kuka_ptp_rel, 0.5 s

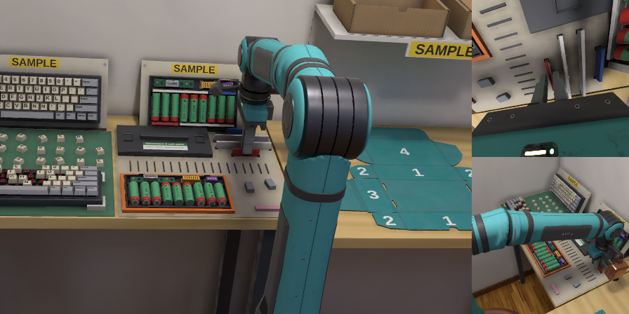R joints 22 -4 113 0 70 89, 563 -207 26, 0 0 -100, 93 -36 0, 12. Camera -721 670 917, 72 -48 -51, -49 -86 12

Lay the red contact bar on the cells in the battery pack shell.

PTP_REL {A1 -0.04, A2 -0.18, A3 -0.79, A4 0.01, A5 1.03, A6 0.03}
GRIP(0.2)
